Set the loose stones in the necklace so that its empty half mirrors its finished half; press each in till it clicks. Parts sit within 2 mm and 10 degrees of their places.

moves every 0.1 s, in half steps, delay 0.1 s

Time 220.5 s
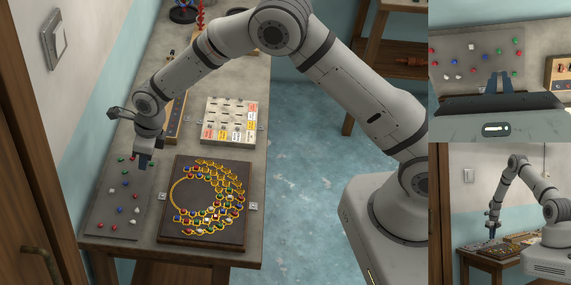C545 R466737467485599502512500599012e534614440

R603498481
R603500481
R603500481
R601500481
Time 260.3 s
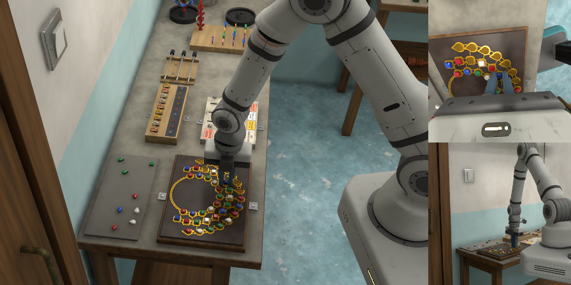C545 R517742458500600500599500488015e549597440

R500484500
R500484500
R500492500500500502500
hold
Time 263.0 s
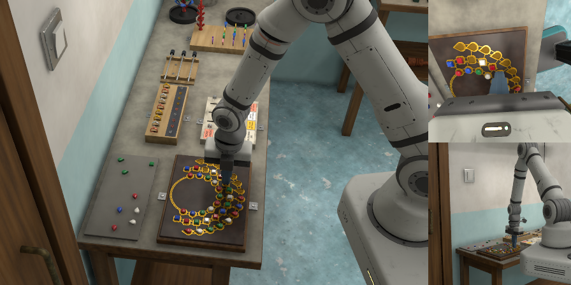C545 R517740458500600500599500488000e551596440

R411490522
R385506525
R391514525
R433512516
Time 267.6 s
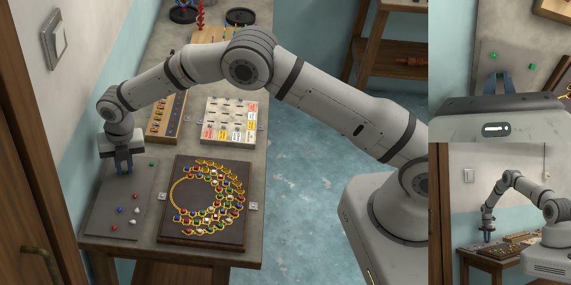C545 R451746470500600501598500521016e523634442

R502474500500498500500
R512466501500486500500
R524468500500470500500
R546470503500440500500
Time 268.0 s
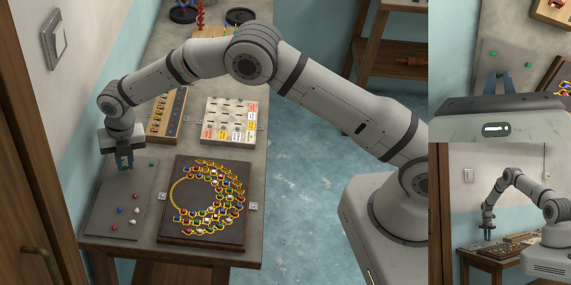C545 R453741470500600501595500530016e525629441

R566474504500412500500
R578484505500398500500
R581494507500396498500
R581500507500394498500
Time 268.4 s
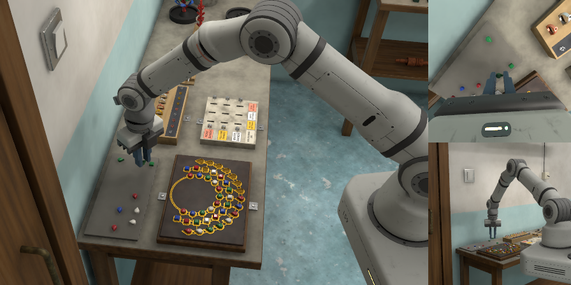C545 R465737471499600501565500576016e530619442

R580500505500394498500
R580498505500394500500
R580498505500394500500
R578500505502394500500
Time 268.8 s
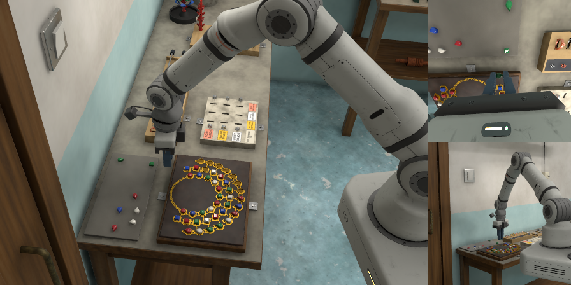C545 R481737471499600500497500600016e538611443

R580500505502394498500
R580500505502394498500
R580500505500394498500
R578500505500394500500
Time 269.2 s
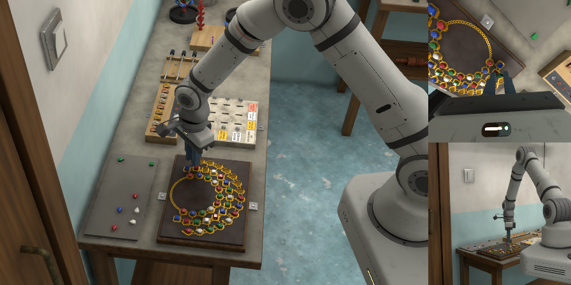C545 R498737472499600501431499572016e545604444

R574500505500398500500
R558506504500422500500
R538510504500450498500
R516510501500476498500
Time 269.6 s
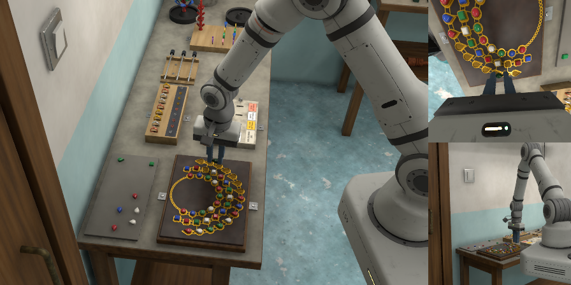C545 R511738472499600500402499519016e551599446

R504504500
hold
hold
hold
R500508500
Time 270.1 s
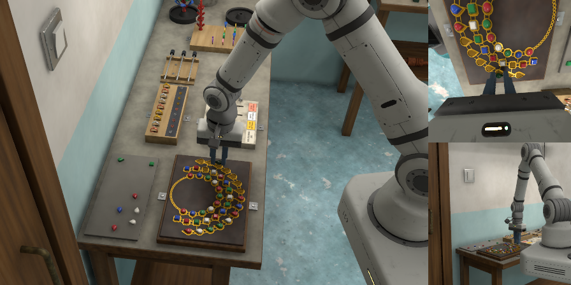C545 R512739472500600500401500512016e551599447

R500516500
R500520502
R500516502
R500514500
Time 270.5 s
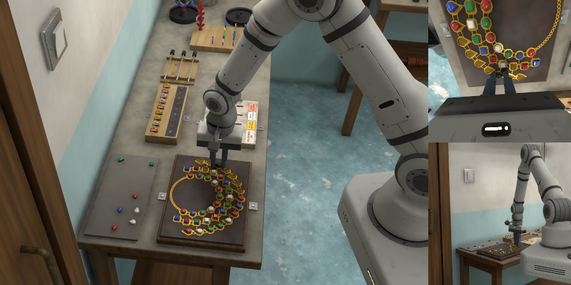C545 R512742472500600500401500512016e549601448

R500518500
hold
R500514500500500500500
R500506500
R500496500
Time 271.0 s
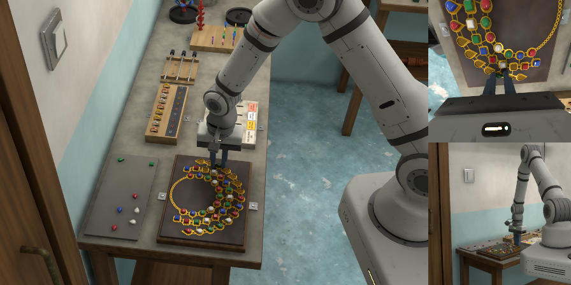C545 R512742472500600500401500512016e549601448

R500494500
hold
hold
R500494500500500500510
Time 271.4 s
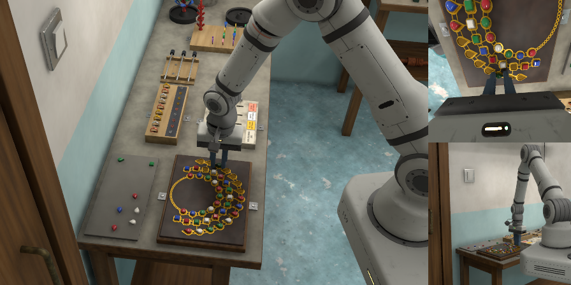C545 R512742472500600500401500512016e550601448

R500494500500500500504
R500488500
R500480500
R492478501500504500500
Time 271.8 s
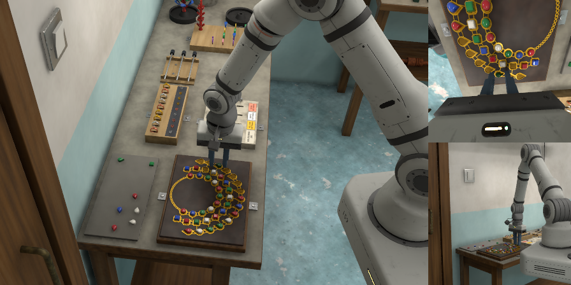C545 R512740473500600500401500512020e550600448

R478482501500510500500
R450492505500524502500
R414498510500538502500
R390500511500550502500
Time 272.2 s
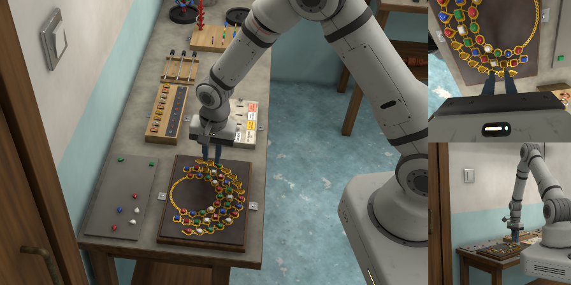C545 R503737474499600500404499527020e548601446

R383500512500554502497
R384500511498554502500
R384500511498554502500
R384502511500554504500
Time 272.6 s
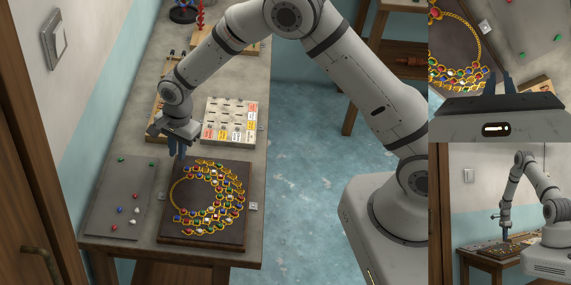C545 R479737477498600500421499561017e538612446

R384504511500554504500
R384510511498554504500
R383518514498554502500
R401526512498546502500
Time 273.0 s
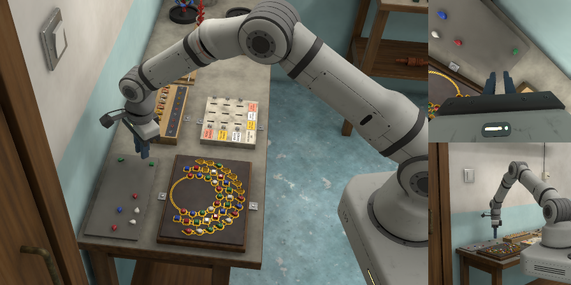C545 R459739479497600500445498583017e530623446

R430530507500532502500
R462522504500518504500
R484510503500508502500
hold
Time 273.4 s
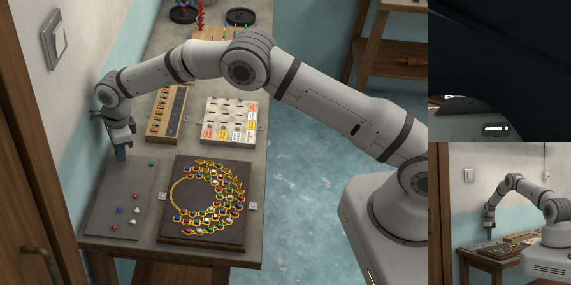C545 R446744481496600501463498593017e523639447

hold
hold
R502508500
R500514500
R500514500
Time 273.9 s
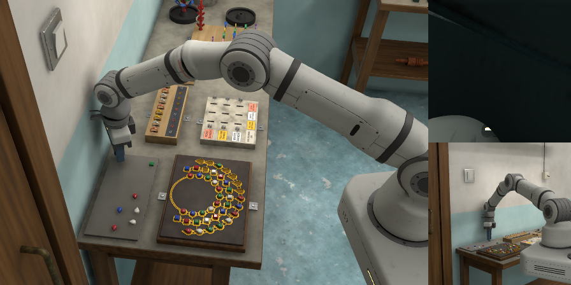C545 R446745481496600501463498593017e523641447

R500506500
hold
hold
hold
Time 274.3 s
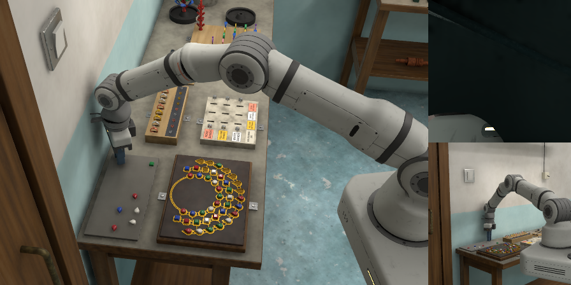C545 R446746481496600501463498593017e522641447

R500500500500500500483
hold
hold
hold
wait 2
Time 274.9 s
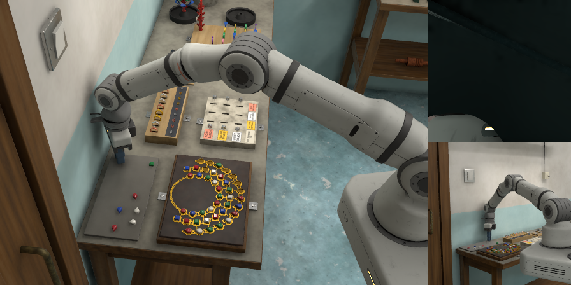C545 R446746481496600501463498593011e522641447

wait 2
R500486500
R502472500500502500500
R510466499500512500500
R524470496500530500500
R544472493498558500500
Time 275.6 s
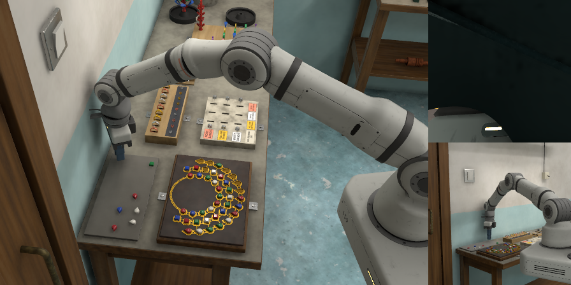C545 R447742481496600501469498595011e524635447

R562472492496582498500
R573482489496596498500
R575494489496600496500
R575500487498600496500
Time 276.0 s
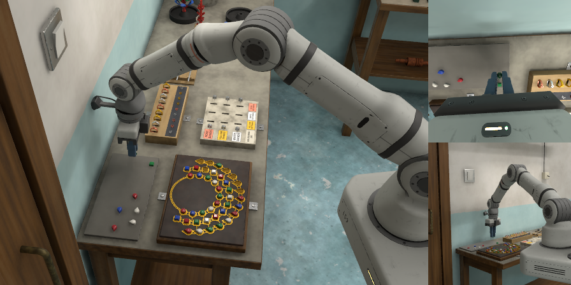C545 R458737479497600501516500599011e529625446

R573498489498600498500
R575498489498600498500
R575500489498600498500
R573500489498600496500
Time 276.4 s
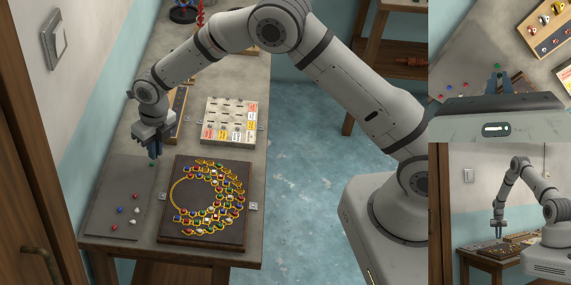C545 R473737476498600501576501565011e535615445

R573500489498600496500
R573498489498600498500
R575500489500600498500
R575500489500600496500
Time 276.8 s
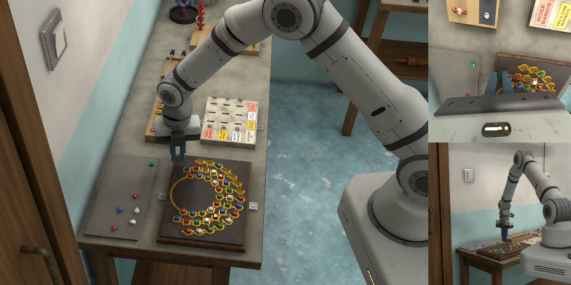C545 R488737474500600500600500502011e541607445

R573500489500600496500
R573500489502600496500
R573500489502600498500
R573500487502600498500
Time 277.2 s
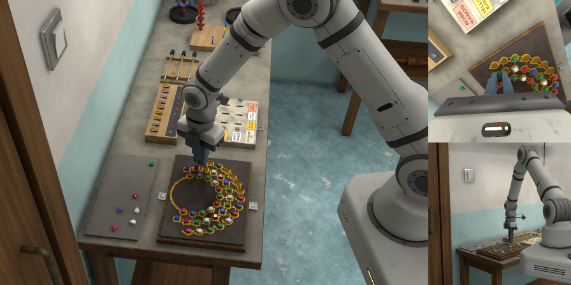C545 R502737471502600500578499437011e547601445

R571500489502596496500
R556504492502574496500
R536510496502548498500
R516510497500522500500
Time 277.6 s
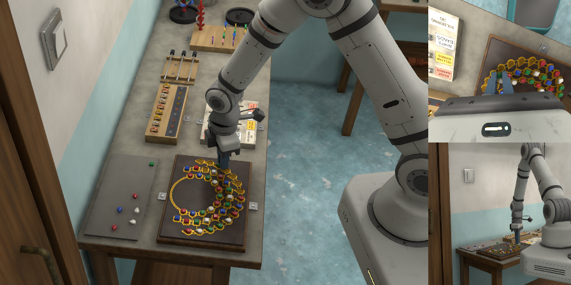C545 R516738469503600499525499403011e552597445

R504504500500508500500
R500500500
hold
hold
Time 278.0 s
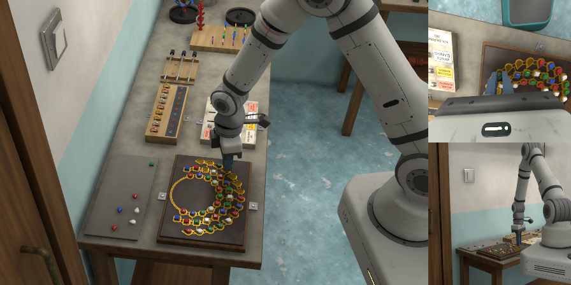C545 R518739469503600499515499401011e552597446

R500508500
R500516500
R500518500
R500516500
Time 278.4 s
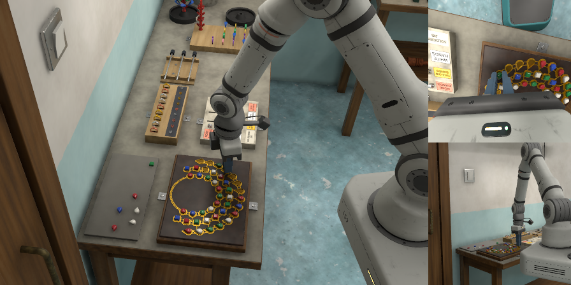C545 R518741469503600499515499401011e551598446

R500514500
R500518500
R500518500
R500514500
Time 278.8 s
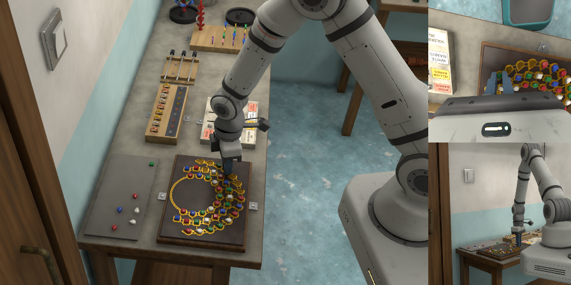C545 R518742469503600500515499401011e550599447

R500506500
R500496500
hold
R500496500
R500498500
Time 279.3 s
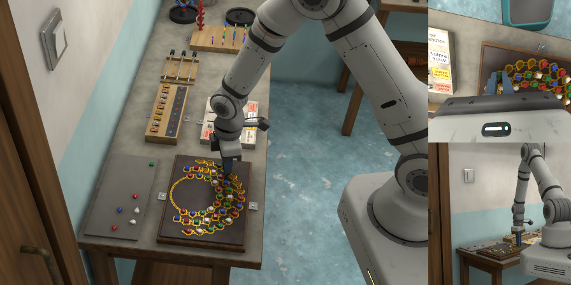C545 R518741468503600499515499401011e551599446

hold
hold
R500504500
R500506500500500500510
R500506500500500500504
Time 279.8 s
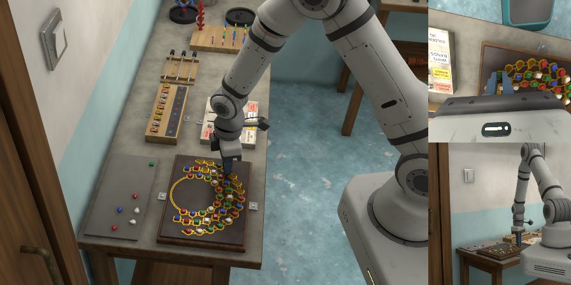C545 R518741468503600499515499401011e551599446

R500500500
R500490500
R500482500
R500484500500500504500
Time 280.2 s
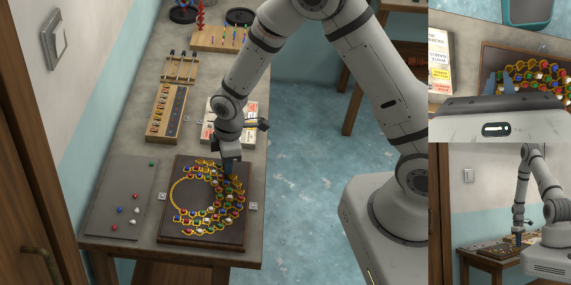C545 R518741468503600499515499401015e551599446

R500492500502500506500
hold
R498498500
hold
